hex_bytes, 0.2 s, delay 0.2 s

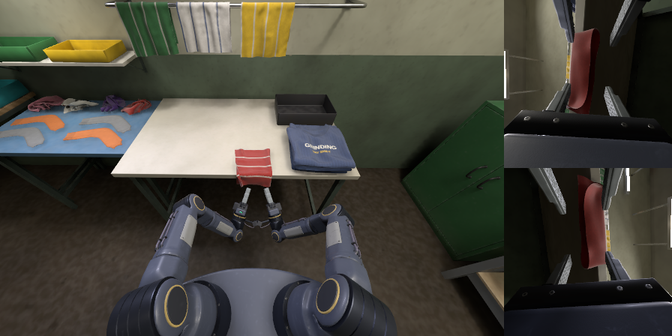R 74 756 506, -30 -54 79, 0 -83 -56, 59. L -19 756 506, 32 -54 78, 0 83 56, 59. Base. Head 0 49. Camera 1478, 0 75 66, 100 0 0

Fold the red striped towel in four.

7ED7F78437EC8137E676476480481480A80180B76B800800800800800
